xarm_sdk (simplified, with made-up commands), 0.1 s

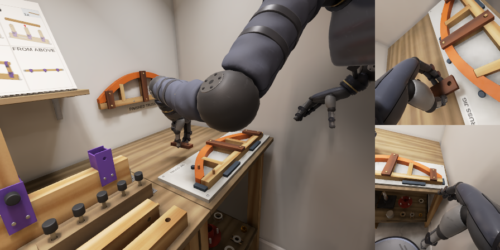R 267 37 130, -16 34 -93, 86 51 4, 96, tips 15 -12 123, 21 106 124, 4 106 125, -13 107 122, -28 104 102. L 247 517 82, -9 8 -99, -88 46 12, 28, tips 15 -24 125, 24 -66 126, 7 -67 125, -9 -40 58, -21 -40 53. Camera -375 466 327, 96 4 -28, 2 -100 -7
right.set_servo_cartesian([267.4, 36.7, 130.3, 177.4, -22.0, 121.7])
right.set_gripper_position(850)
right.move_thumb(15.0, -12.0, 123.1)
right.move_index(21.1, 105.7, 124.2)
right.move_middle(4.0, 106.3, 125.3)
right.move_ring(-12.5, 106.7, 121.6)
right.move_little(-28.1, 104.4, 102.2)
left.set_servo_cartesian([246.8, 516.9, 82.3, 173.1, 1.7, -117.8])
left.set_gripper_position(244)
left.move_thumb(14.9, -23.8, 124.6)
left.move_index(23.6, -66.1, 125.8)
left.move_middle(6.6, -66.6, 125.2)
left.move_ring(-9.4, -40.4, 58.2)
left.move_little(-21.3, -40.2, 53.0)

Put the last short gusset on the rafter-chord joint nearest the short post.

right.set_servo_cartesian([267.5, 36.6, 130.5, 177.3, -22.0, 121.7])
left.set_servo_cartesian([193.7, 482.7, 81.3, 170.5, 0.8, -121.8])
left.set_gripper_position(112)
left.move_thumb(16.1, -35.5, 122.0)
left.move_index(22.7, -59.5, 124.3)
left.move_middle(6.4, -61.0, 123.4)
left.move_ring(-9.5, -40.5, 57.9)
left.move_little(-21.1, -40.5, 52.5)
